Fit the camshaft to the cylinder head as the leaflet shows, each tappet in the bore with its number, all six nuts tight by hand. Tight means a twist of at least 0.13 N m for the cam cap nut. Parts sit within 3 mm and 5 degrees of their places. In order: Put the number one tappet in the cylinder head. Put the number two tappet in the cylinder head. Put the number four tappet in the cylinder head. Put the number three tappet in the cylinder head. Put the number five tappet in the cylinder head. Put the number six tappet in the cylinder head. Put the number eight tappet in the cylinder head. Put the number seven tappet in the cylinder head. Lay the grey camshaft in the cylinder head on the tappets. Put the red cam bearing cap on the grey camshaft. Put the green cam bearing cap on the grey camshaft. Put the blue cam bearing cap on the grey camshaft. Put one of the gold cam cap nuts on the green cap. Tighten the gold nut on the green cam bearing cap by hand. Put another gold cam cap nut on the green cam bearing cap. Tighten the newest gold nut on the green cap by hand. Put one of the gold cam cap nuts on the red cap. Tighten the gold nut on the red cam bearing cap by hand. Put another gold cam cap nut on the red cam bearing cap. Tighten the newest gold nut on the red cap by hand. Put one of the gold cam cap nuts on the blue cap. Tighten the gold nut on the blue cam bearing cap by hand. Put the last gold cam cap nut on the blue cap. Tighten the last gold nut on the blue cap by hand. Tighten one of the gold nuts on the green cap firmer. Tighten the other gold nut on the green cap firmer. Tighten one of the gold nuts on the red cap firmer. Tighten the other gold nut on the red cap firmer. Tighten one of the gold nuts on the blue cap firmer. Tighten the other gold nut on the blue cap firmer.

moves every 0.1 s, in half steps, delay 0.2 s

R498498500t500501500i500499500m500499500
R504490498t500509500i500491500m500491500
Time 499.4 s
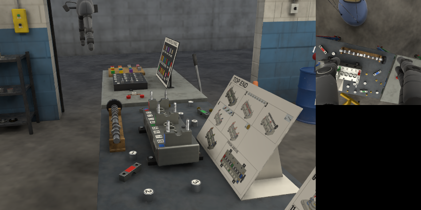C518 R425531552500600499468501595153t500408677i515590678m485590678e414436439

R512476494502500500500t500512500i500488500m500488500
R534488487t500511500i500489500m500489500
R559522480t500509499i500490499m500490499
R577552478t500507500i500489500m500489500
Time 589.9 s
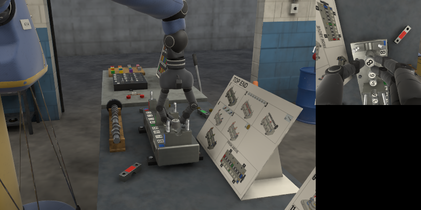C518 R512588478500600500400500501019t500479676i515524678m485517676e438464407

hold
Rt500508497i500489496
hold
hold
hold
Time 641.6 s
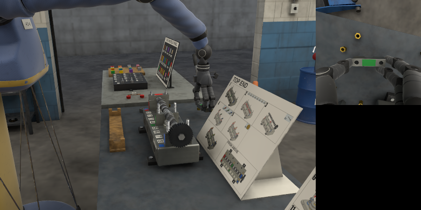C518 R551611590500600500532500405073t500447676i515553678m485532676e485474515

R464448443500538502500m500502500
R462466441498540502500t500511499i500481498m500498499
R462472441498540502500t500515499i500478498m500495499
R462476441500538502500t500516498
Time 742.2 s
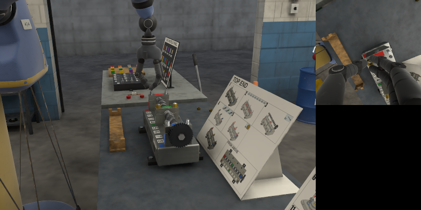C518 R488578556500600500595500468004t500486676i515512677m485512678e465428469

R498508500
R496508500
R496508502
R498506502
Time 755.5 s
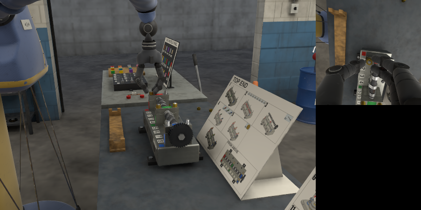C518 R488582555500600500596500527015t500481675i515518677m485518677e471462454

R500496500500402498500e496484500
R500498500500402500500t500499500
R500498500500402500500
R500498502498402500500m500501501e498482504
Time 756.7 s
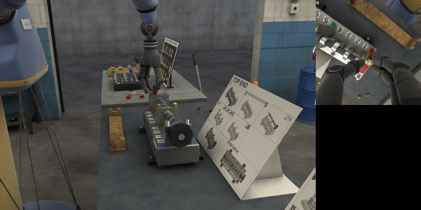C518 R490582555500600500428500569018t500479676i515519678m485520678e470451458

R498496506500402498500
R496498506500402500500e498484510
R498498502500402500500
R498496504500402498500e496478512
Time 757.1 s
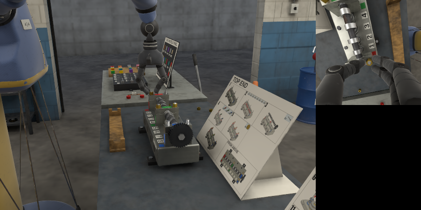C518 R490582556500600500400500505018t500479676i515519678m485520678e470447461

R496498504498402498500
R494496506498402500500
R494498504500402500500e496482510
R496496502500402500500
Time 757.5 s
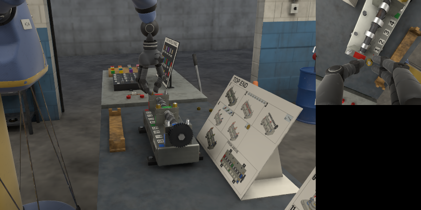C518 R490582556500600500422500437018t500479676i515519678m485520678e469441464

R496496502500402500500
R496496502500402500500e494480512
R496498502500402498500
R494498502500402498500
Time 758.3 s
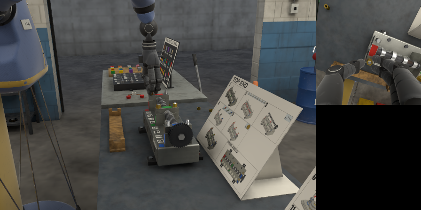C518 R489582556500600500552500415018t500479676i515519678m485520678e467432470

R496500502t500504500i500495500m500495499
Rt500502499i500498499
Rt500505498i500496498m500495498
Rt500507498i500495498m500493498
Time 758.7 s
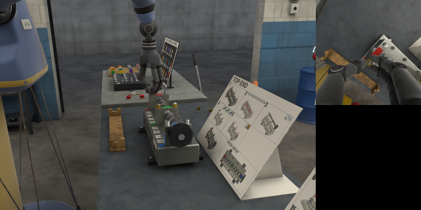C518 R488583556500600500574500432009t500484676i515514678m485515678e467432470

Rt500506498m500494498
Rm500494498
R498498502500518500500t500503499m500495498
R500498502500556500500i500497499
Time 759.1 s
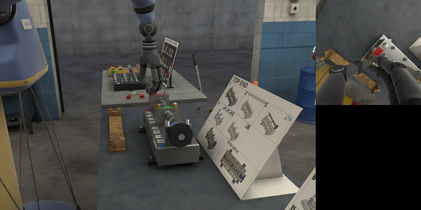C518 R488583556500600500574500432004t500487676i515513677m485513678e467432470

R500498504500586500500
R500498502500596500500t500504498i500496499e507530482
R502498502500598500500t500505498m500494498
R500498502500598500500e506526484
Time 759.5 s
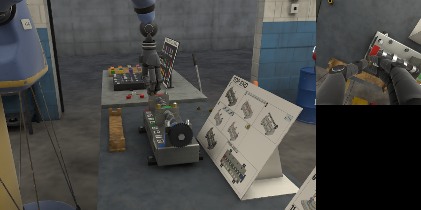C518 R489583557500600500545500411004t500486676i515512677m485512678e468435468

R500498502500598500500t500506498
R500498500500598500500e503524482
R500498500500598500500i500496499
R500498500500598500500
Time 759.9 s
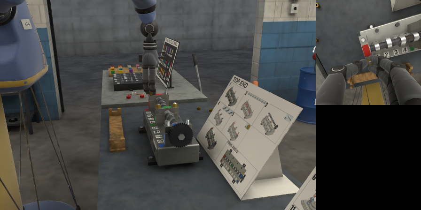C518 R489583557500600500476500403003t500486676i515512677m485511677e469440465

R500498500500598500500e503524482
R500498498500598500500
R500498498500598500500t500505498i500497499m500496499
R498498498500598500500t500504498m500497499e504526486
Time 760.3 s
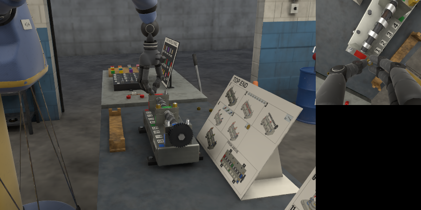C518 R490583556500600500418500443003t500486676i515512678m485511677e470445462

R498498498500598500500i500498499
R498498498500598500500t500503499m500497499e502522488
R496498498500598500500
R496498498500598500500t500504499i500497499m500496499e502524488
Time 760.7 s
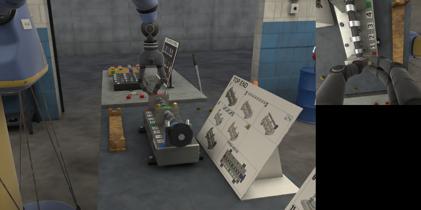C518 R490583556500600500401500512003t500486676i515512678m485512678e470450459

R496500498500598500500
R496500498500598500500e502522488
R494498500500598500500
R494498500500598500500t500502499i500498499m500497498e502520488
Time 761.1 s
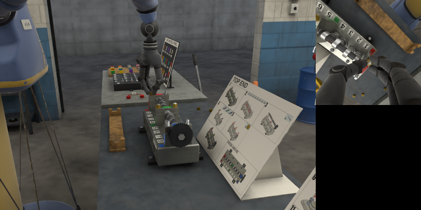C518 R490583555500600500433500574003t500487676i515512678m485512678e470454457

R494500500500598500500t500501500i500499500m500497499
R494498502502598500500m500498499e502524492
R496498502502598500500m500497499
R496500502500598500500e502520492
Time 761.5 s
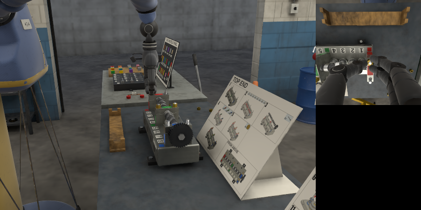C518 R489583555500600500499500600003t500487676i515512678m485512678e471458455

R496500504500598502500t500501499
R496498504500600500500i500499500m500498500e502518494
R498498504500600500500
R498498504500592500500t500501500m500499500e502516494
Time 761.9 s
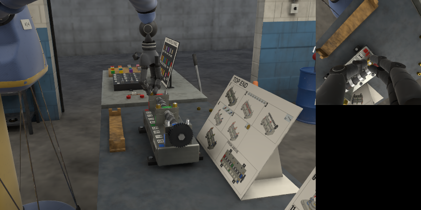C518 R488583555500600500565500576004t500486676i515512678m485512678e471462454

R498498502500558500500t500501500e500500498
R500496502t500499500i500501500m500501500e498486500
Rt500498500i500503500m500503500e498488500
R498496500t500497500i500504500m500504500
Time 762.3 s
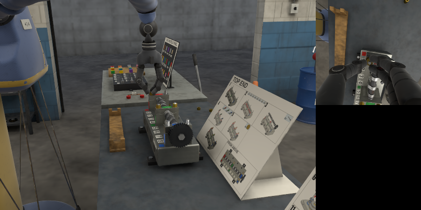C518 R488583556500600500597500525004t500485676i515512678m485512678e472464454

Rt500496500i500506500m500505500
Rt500496500i500507500m500505500
Ri500507500m500504500
R498498502500494500500i500504500
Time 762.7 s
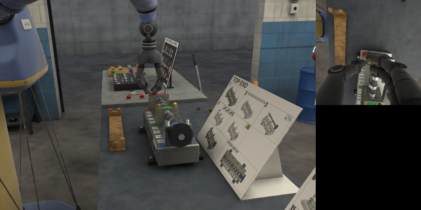C518 R488583555500600500597500523011t500482677i515515678m485515678e471462455

R498498502500462500500i500501500
R498496502500426500500i500499500m500501500e496488496
R500496500500406498500
R500496500500404498500e496484500
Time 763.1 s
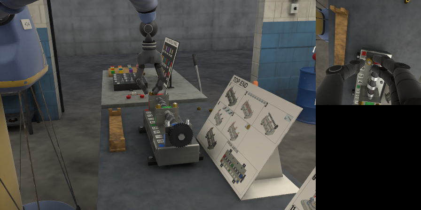C518 R488583555500600500594500534018t500479677i515521678m485519678e471462455

R498498500498404500500
R500498502498404500500e498484502
R500498502500404500500
R500496502500404500500e498486506
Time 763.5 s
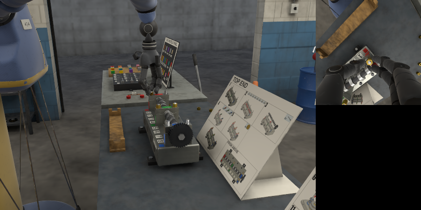C518 R489582555500600500550500586018t500479677i515520678m485520678e471457455

R500496502498404498500
R500498502500402498500e498484510
R500498504500402500500
R500496502500402500500e496482506
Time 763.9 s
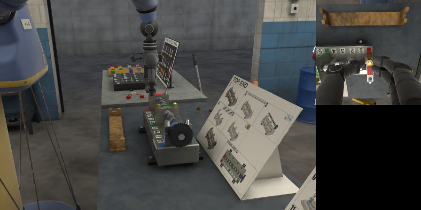C518 R489582555500600500482500598018t500479677i515520678m485520678e470454457

R498498504500402500500
R498496504498400498500
R498496504498398498500e498480512
R498496506500398498500
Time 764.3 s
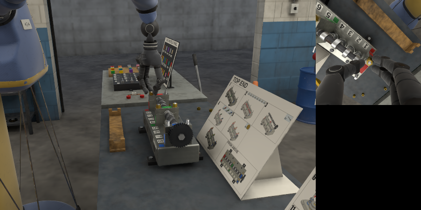C518 R490583555500600500421499562018t500479677i515520678m485520678e470450459

R498498506500400500500e498482512
R498498504500400500500
R498498504500398500500e496478512
R494498502500400498500
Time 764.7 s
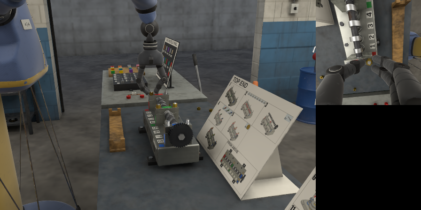C518 R490583556500600500400500492018t500479677i515520678m485520678e469445462

R494496504500400498500
R496496504498400498500e498482514
R496498504498398500500e497474518
R496498504500418500500t500505500i500495500m500495500
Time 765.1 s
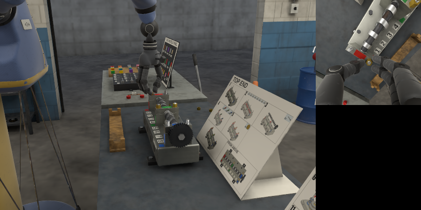C518 R489583556500600500432500427018t500479677i515520678m485520678e469440464

R498500504500456500500e502508496
Rt500505500i500495500m500494500
Rt500501500i500499500m500499500e504516490
R498498502500518500500t500503499i500498499m500497499e505528480
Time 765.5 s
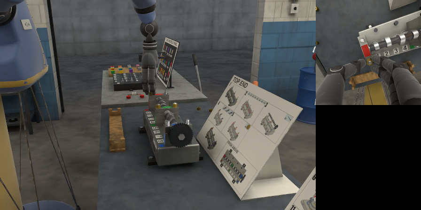C518 R489583557500600500481500402012t500483677i515517678m485517678e468437467

R498498502500552500500t500505498i500496499m500496498
R500498500500580500500t500504499i500498499m500497499
R500498500500592500500i500498499m500497499
R500498500500596500500t500504498i500497499
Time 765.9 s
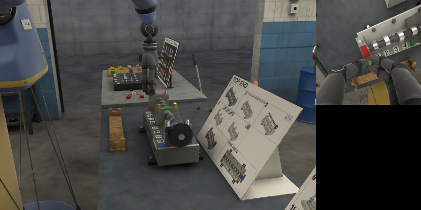C518 R489583557500600500466500406007t500485676i515514677m485514678e469442464

R500498498500598500500t500505498m500497499e504526486
R500498498500598500500t500506498i500496499m500496499
R498498498500598500500t500506498
R498498498500598500500t500506498i500496499m500495498e502522486
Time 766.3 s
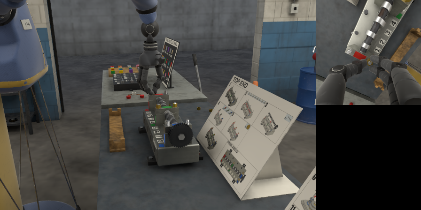C518 R490583556500600500413500450005t500486676i515513677m485513678e470447461

R498498498500596500500t500507497m500495498
R496498498500596500500
R496498498500596500500m500494498e500508490
R496498498500592500500e500500496
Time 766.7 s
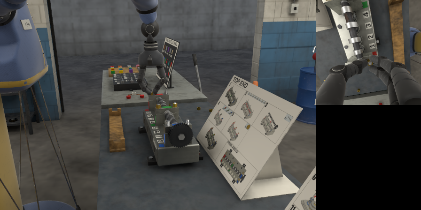C518 R490583555500600500402500519004t500487676i515512677m485513678e470451458

R496498500500592500500
R494498500500594500500e502520488
R494498500502596500500
R494498502502598500500e500520488
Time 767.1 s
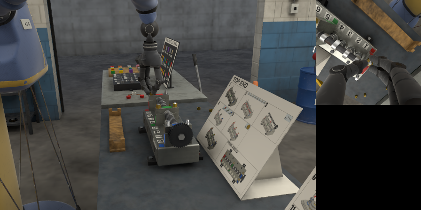C518 R490583555500600500436500577003t500487676i515512677m485512678e471453457

R494498502500598502500
R496498502500598502500
R496498502500588500500t500504499i500497499m500496498e502520490
R496496502500554500500t500501500i500499500m500499500
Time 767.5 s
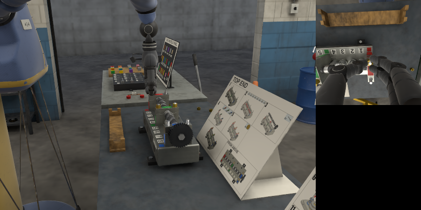C518 R489583555500600500502500600003t500487676i515512677m485513678e471457456

R498494504500520500500t500499500i500501500m500501500
Rt500498500i500503500m500502500
Rt500497499i500505500m500504499
Rt500496500i500506501m500505500
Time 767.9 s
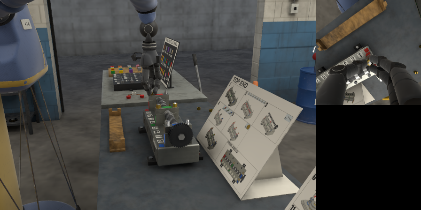C518 R489583555500600500543500590004t500486676i515512677m485513678e471459455

Rt500495500i500507501m500505500
hold
Ri500502500
R498494502t500496500i500503500m500504500
